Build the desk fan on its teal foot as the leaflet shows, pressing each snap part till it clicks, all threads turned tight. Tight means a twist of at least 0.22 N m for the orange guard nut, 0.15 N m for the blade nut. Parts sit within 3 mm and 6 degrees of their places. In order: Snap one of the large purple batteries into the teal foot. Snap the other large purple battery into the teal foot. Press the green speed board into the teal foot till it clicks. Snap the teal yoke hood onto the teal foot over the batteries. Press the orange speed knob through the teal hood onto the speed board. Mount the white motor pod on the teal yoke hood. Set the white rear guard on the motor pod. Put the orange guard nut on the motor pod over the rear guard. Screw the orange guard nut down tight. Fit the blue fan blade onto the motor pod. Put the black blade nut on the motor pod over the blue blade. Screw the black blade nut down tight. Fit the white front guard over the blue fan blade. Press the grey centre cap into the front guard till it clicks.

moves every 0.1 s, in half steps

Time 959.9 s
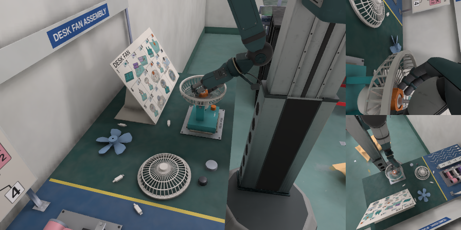C539 R521614428472581551408492462039t515520624i521574625m504574625e528489423

R489496509442552483500t501513498i499491499m500497500
R490494510433566484500m500497500
R493496511437572492500t501512498
R496498511441574504500
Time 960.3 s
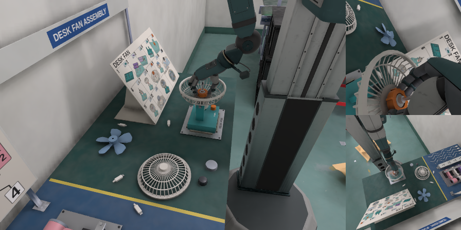C539 R520614428496599517400495508036t515521624i521572625m504573625e532477427

R499500511444576514500
R504500512450574527500t501514497i500492498m501496499
R509500511453572541500m501495499
R512502508454566555500
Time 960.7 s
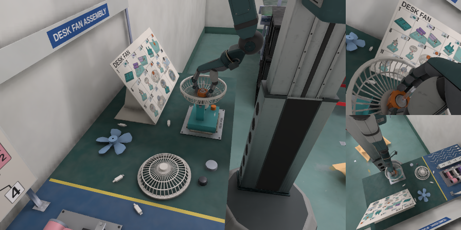C539 R520613429477596483421492561032t516524624i521570625m504572625e532482432

R513504507459556561500
R511502504474534541500
R505502503491512518500
Rt500512498i500498500m500493498
